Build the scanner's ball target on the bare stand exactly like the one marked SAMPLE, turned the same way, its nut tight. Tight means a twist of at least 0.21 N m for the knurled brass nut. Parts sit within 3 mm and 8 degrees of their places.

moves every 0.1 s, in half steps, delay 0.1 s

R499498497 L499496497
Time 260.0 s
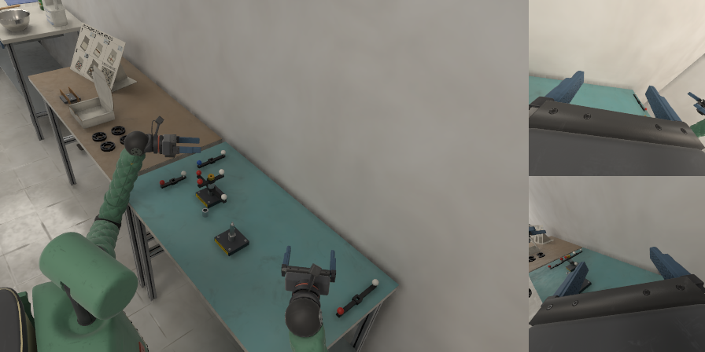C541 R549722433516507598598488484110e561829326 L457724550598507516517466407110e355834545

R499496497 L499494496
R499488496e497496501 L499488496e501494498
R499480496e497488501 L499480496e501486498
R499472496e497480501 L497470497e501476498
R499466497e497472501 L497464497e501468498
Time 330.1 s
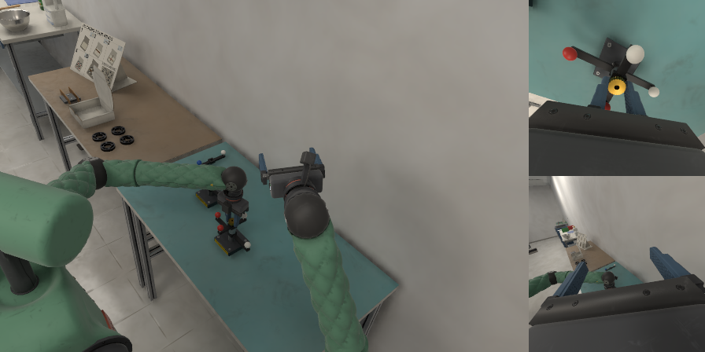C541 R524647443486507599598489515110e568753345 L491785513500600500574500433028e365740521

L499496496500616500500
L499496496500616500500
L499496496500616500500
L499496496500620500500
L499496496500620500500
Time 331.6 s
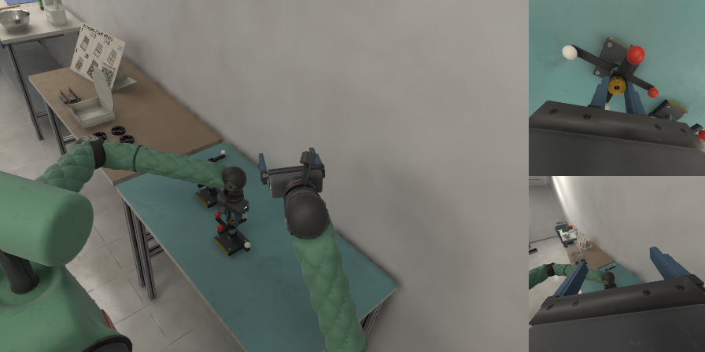C541 R524647443486507599598489515110e568753345 L491785513500600500425500566028e365722527

hold
hold
L499496496500500500514
L499496496500500500511
hold
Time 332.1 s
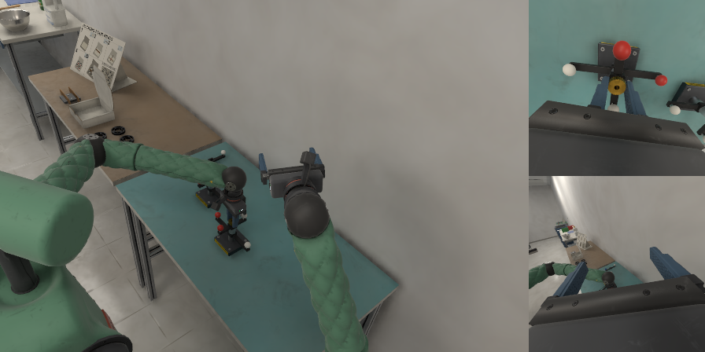C541 R524647443486507599598489515110e568753345 L491785513500600500444500583028e365721527

hold
L501496498500496500500
L501496498500462500500
L501496498500418500500
L501496498500390500500
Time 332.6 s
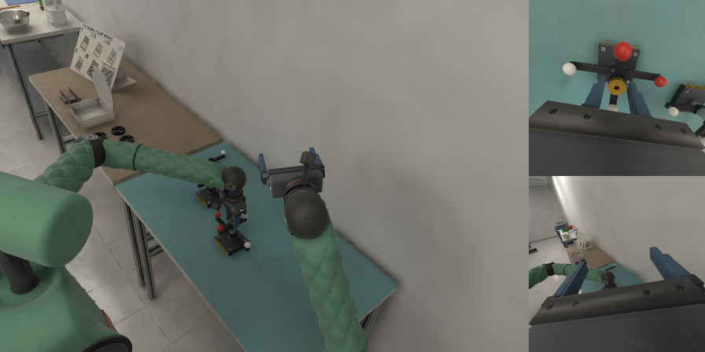C541 R524647443486507599598489515110e568753345 L491785513500600500436500577039e365721527

L499498497500382500500
L499498496500382500500
L499498496500384500500
L499496497500386500500
L499496497500384500500
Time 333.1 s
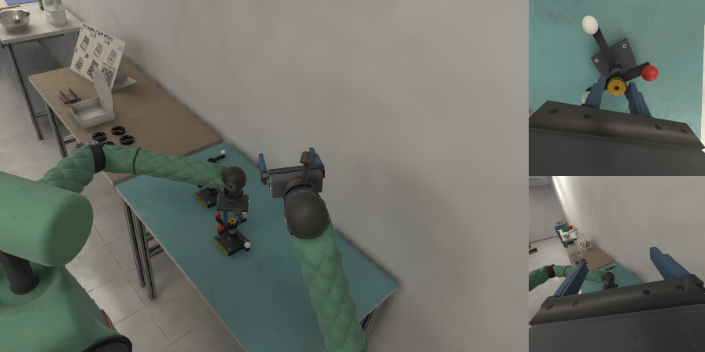C541 R524647443486507599598489515110e568753345 L491785513500600500401500487039e364726525

L501496498500384500500
L501498498500384500500
L499498497500382500500e514520494
L499498496502382501500
L501494496502382501500
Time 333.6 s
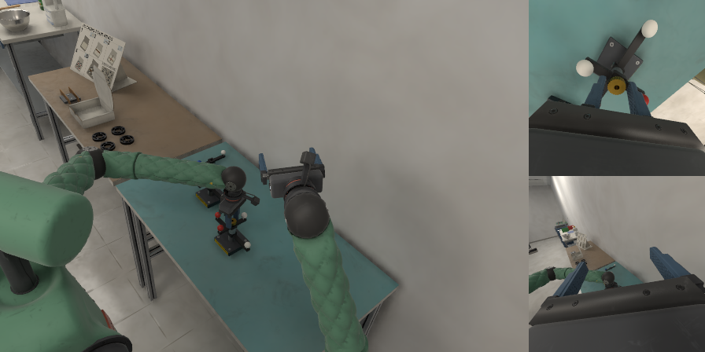C541 R524647443486507599598489515110e568753345 L491785513500600500470500405039e364732523

L499496496500384500500
L499498497500382500500
L499498497500382500500
L501498496500384500500
L501496498500382500500
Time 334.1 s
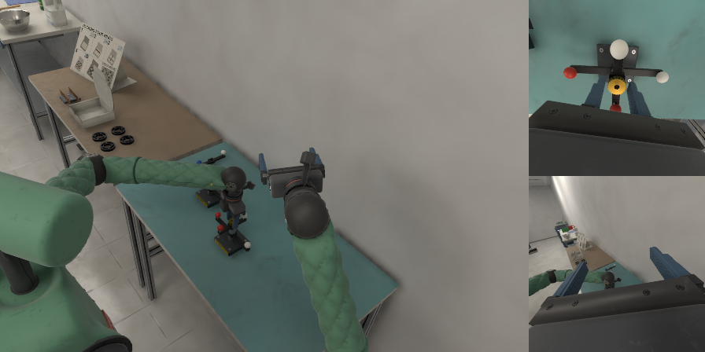C541 R524647443486507599598489515110e569753345 L491785513500600500559500419039e364738521

L499498497500384500500
L499496497500384500500
L499498496500382500500
L501496496500384500500
L501498498499384502500
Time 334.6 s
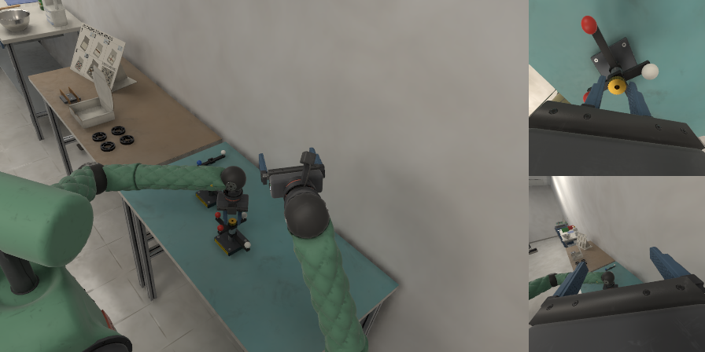C541 R524647443486507599598489515110e568753345 L491785513501600500599499510039e365746518

L501498498499380502500
L499496497502380501500
L499496496502412501500
L499496497500458500500
hold
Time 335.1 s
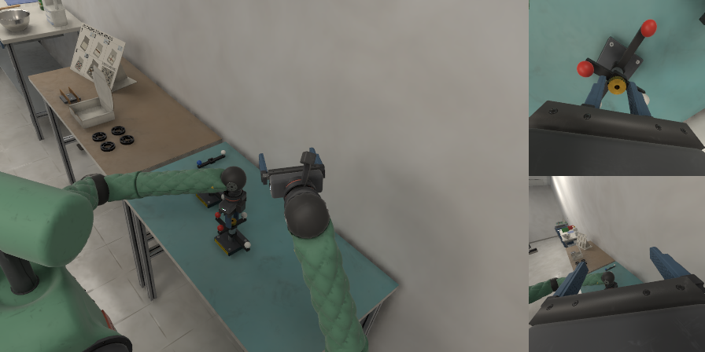C541 R524647443486507599598489515110e568753345 L491785513500600500547500588039e366754514

hold
L501496498500502500461
hold
hold
hold
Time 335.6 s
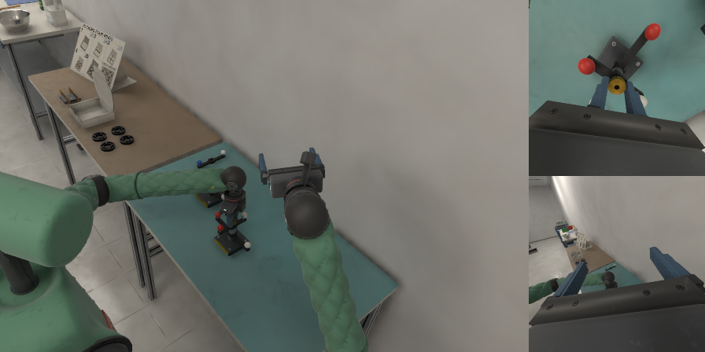C541 R524647443486507599598489515110e568753345 L491785513500600500543500590028e367755514

hold
L499498496502532501500
L499498496502578501500
L499498496500608500500
L499498497500618500500
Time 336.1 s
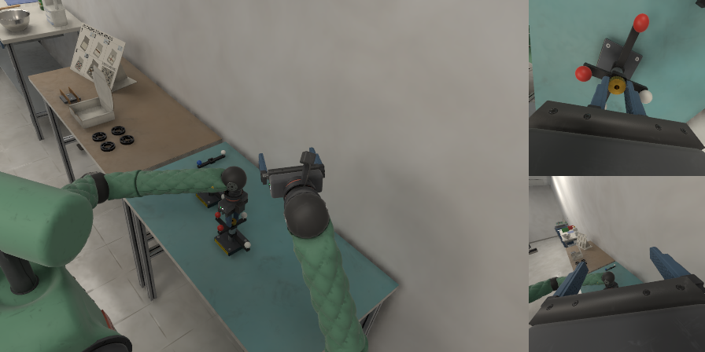C541 R524647443486507599598489515110e568753345 L491785513500600500571500570028e366752515

L499498497500618500500
L499498497500614500500
L499498497500616500500
L499498496500618500500
L499498496500618500500
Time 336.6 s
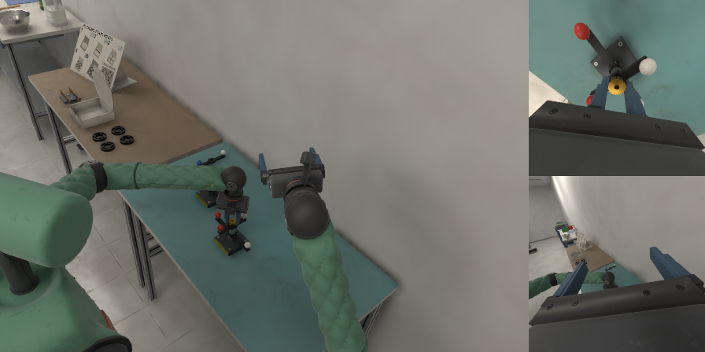C541 R524647443486507599598489515110e568753345 L491785513500600500596500473028e365743519

L499498496500616500500
L499498496500618500500
L499498496500616500500
L499498496500618500500
L499498496500616500500
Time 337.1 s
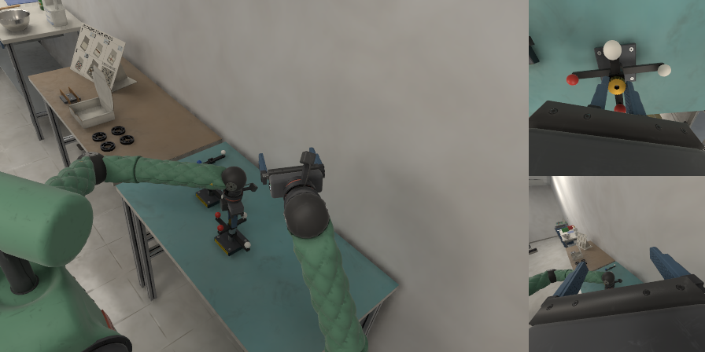C541 R524647443486507599598489515110e568753345 L491785513500600500526500403028e365736522

L499498496500616500500
L499498496500618500500
L499498496500616500500
L499498496500618500500
L499498496500616500500
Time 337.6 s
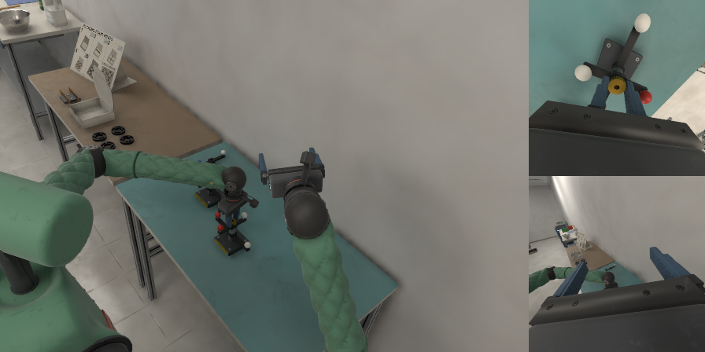C541 R524647443486507599598489515110e568753345 L491785513500600500430500429028e364730524

L499498496500616500500
L499498496500616500500
L499498496500616500500
L499498496500618500500e515482505
L499498496500620500500
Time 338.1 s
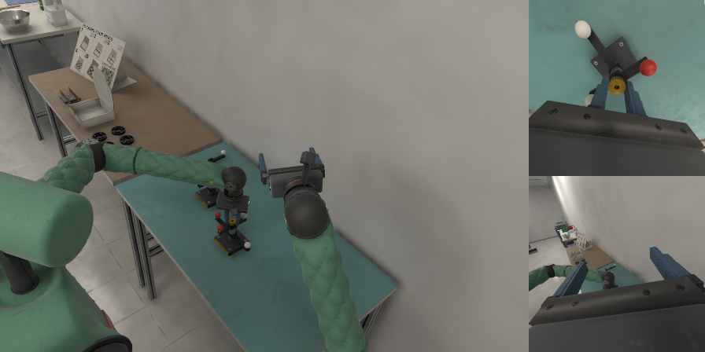C541 R524647443486507599598489515110e568753345 L491785513500600500403500523028e365725526

L499498496500620500500
L499496497500620500500
L501496498500588500500
L501496498500540500500
hold
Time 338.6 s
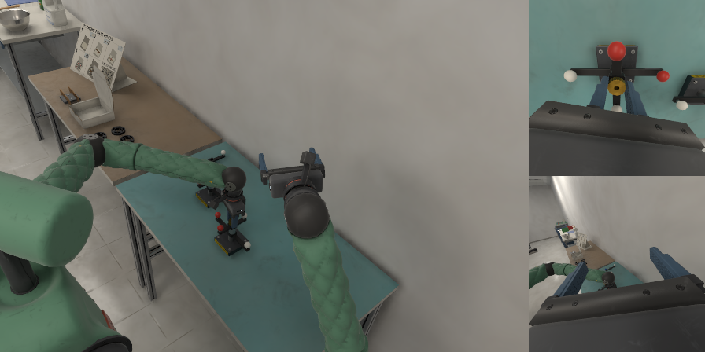C541 R524647443486507599598489515110e568753345 L491785513500600500458500591029e365720527

hold
L501496496500514500500
L501496496500526500500
L501496496500522500500
hold
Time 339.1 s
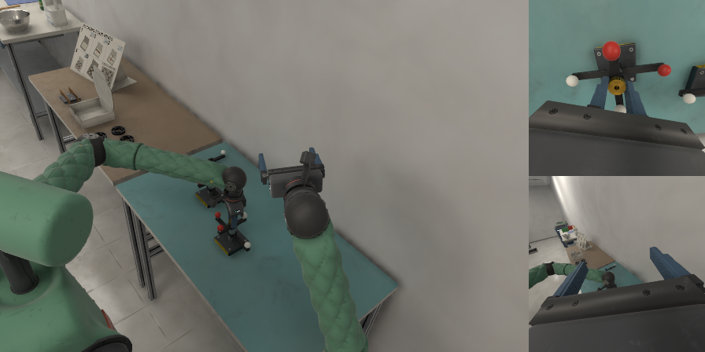C541 R524647443486507599598489515110e568753345 L491785513500600500468500595029e365720527

hold
L499496496501514498500
L499496497501526498500
L499496497500522500500
hold
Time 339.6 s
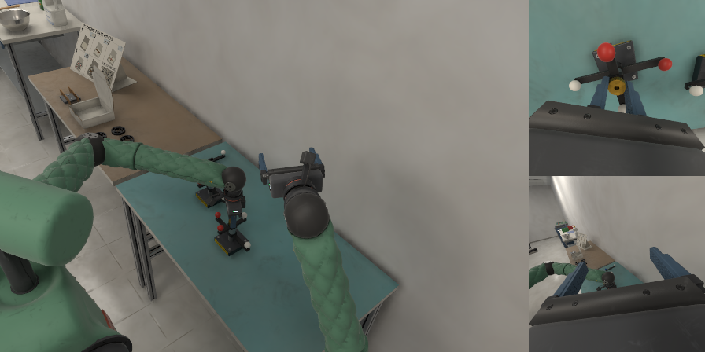C541 R524647443486507599598489515110e568753345 L491785513501600500480500598028e365720527

hold
L501496496500514500500
L501496496500526500500
L501496496500522500500
hold
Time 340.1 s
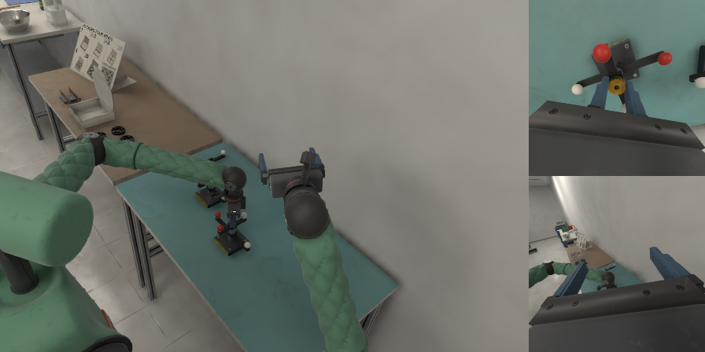C541 R524647443486507599598489515110e568753345 L491785513500600500492500600028e365719527

hold
L499496497500502500515
L499496497500502500511
hold
hold
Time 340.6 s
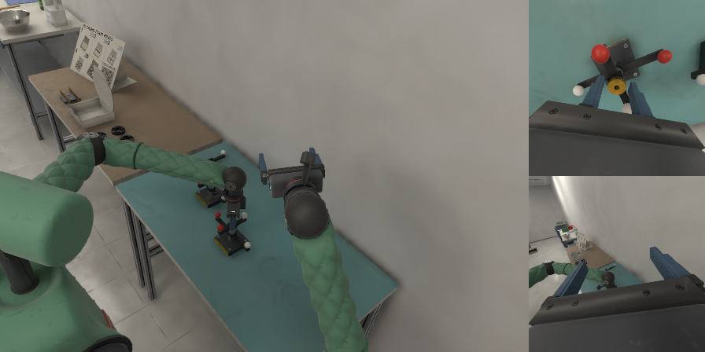C541 R524647443486507599598489515110e568753345 L491785513500600500493500600039e365719527

L499498496500496500500
L499498496502472501500
L499496497502444501500
L501496498500430500500
L501496498500432500500
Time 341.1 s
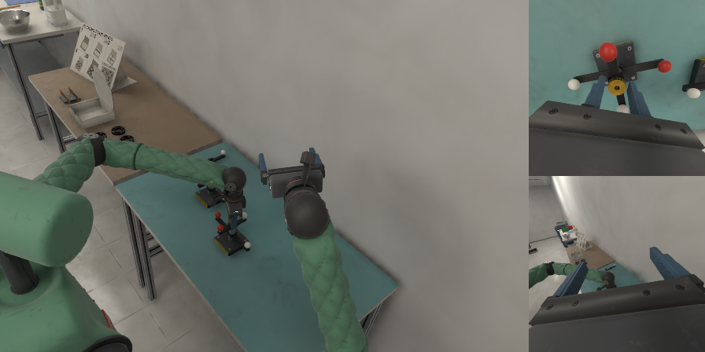C541 R524647443486507599598489515110e568753345 L490785513500600500468500595039e365720527

L501498496500458500500e513504500
L499496496500484500500
L499496497
hold
L501496498500500500461
hold
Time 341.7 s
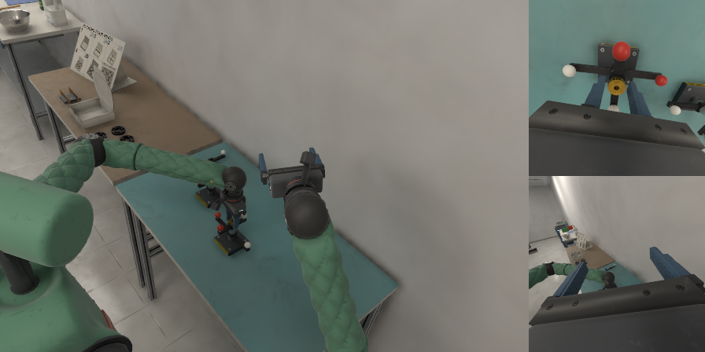C541 R524647443486507599598489515110e568753345 L490785513500600500445500583039e365720527

hold
hold
hold
hold
L499498496501504498500
L499498496501514498500
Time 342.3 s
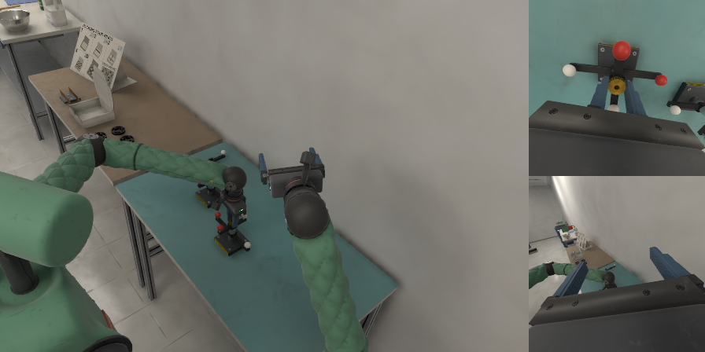C541 R524647443486507599598489515110e568753345 L491785513500600500444500583028e365720527

L499498497500526500500
L499498497500522500500
hold
hold
hold
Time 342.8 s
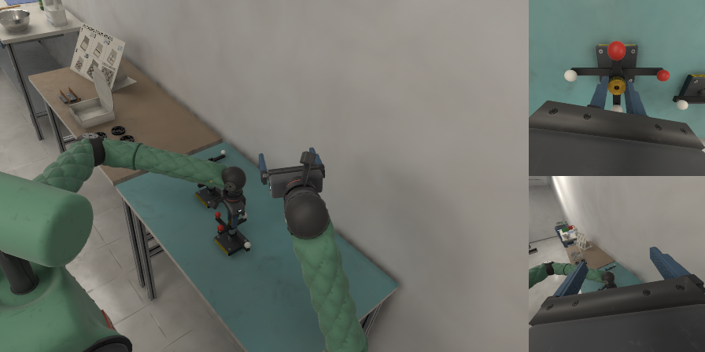C541 R524647443486507599598489515110e568753345 L491785513501600500455501589029e365720527

L501498496500502500515
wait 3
L499496497
hold
L499484497
L497462495502498501500
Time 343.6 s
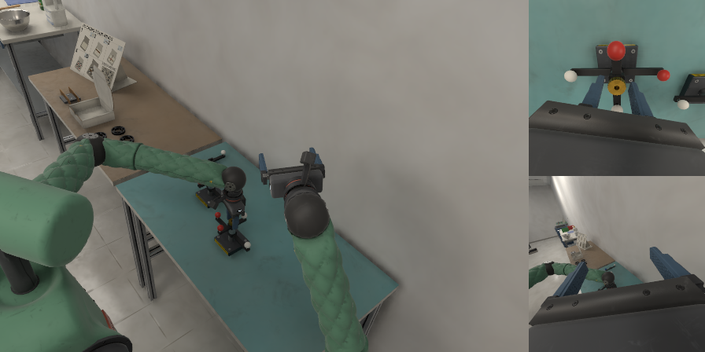C541 R524647443486507599598489515110e568753345 L491785513501600500455501590044e365720527

L493442489505492497500
L483428480507484492500
L468422467511474485500
L457422457515464480500
L451430449516460476500
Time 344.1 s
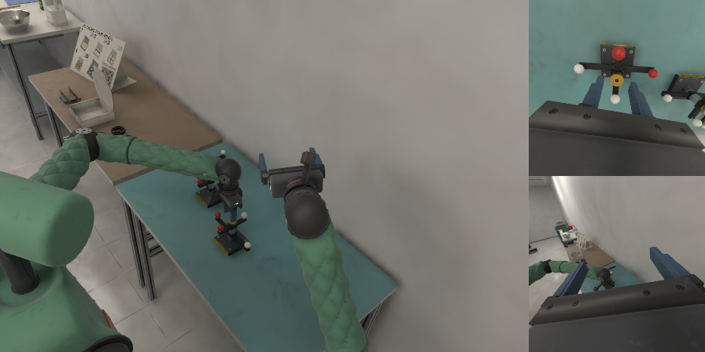C541 R524647443486507599598489515110e568753345 L487772510506600505446499584044e359715528

L452440451515460473500
L462454461511468478500
L475468473507478485500
L488482484504488493500
L497490491501496496500
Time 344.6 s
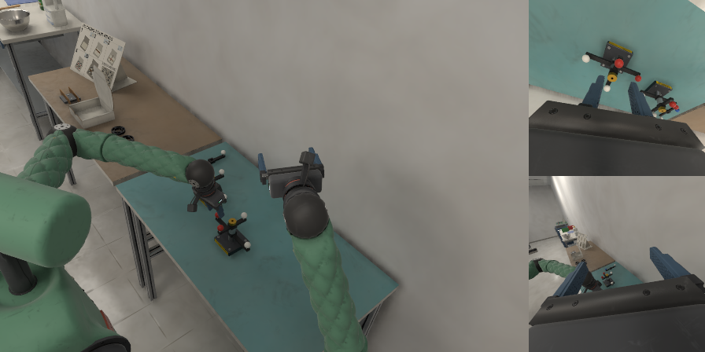C541 R524647443486507599598488515110e568753344 L477758500521596520423503564044e345712527

hold
L499496496500500500500
hold
hold
hold
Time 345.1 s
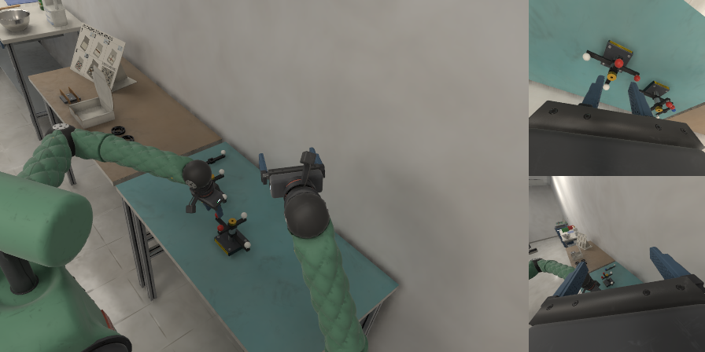C541 R524647443486507599598489515110e568753345 L476757499522595521422504563044e344712527

hold
hold
hold
hold
hold
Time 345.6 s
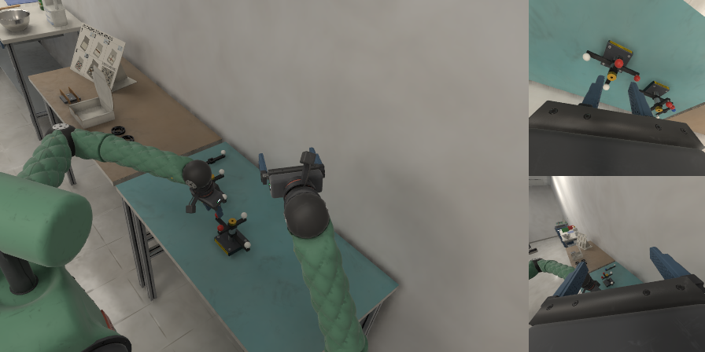C541 R524647443486507599598489515110e568753345 L476757499522595521422504563044e344712527

hold
hold
hold
hold
hold
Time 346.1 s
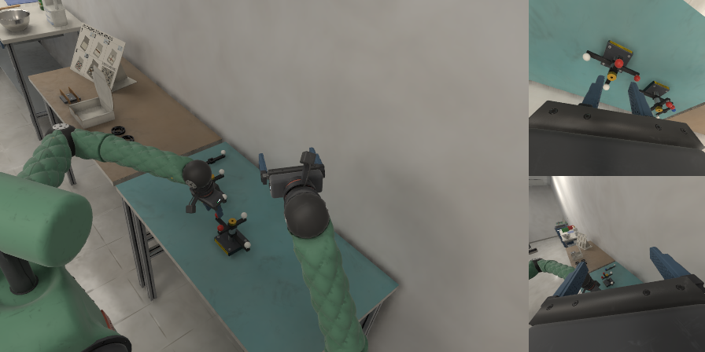C541 R524647443486507599598489515110e568753345 L476757499522595521422504563044e344712527

done
